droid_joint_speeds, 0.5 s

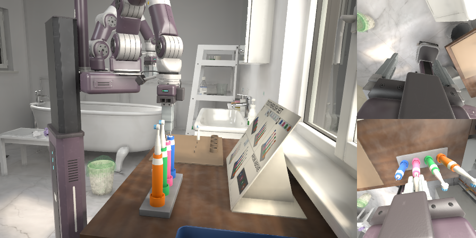R joints 95 20 43 88 0 30 -53, 30 -561 204, 0 0 -100, -67 -75 0, 15. L joints 14 24 5 110 0 41 -14, 424 281 318, 0 0 -100, 0 -100 0, 94. Torso joints 831. Base. Camera -372 -1203 370, 56 81 -19, 83 -56 3

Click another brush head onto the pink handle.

[0.00, 0.09, 0.04, -0.04, 0.00, -0.09, 0.00, 1.00, 0.00, 0.00, 0.00, 0.00, 0.00, 0.00, 0.00, 0.00, 0.000, 0.000, 0.000, 0.000]
